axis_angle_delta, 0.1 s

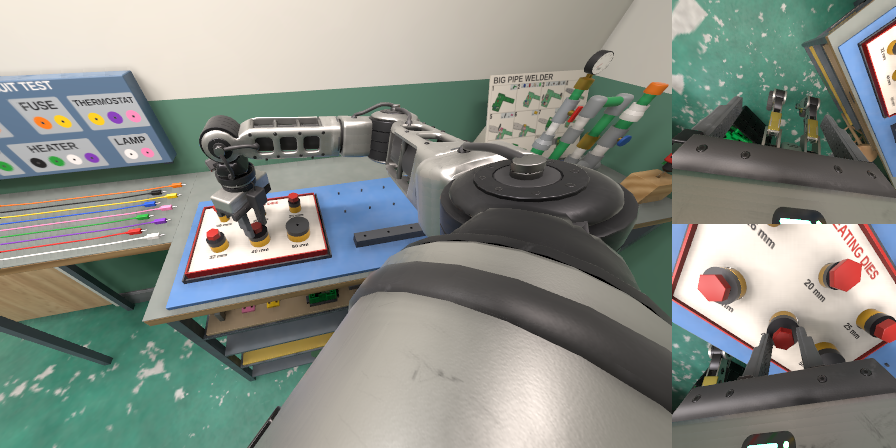R 454 -242 838, 0 0 -100, 21 -98 0, 35. L 360 136 1057, 0 0 -100, 0 -100 0, 110. Base. Head -53 46. Camera 88 -65 1216, 42 -56 -72, -80 -60 0

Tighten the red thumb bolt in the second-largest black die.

right position: 0.0 0.0 0.0; rotation: 0.00 0.00 1.00 2.4
base: 0.0 0.0 0.0
head: 0.1 0.0
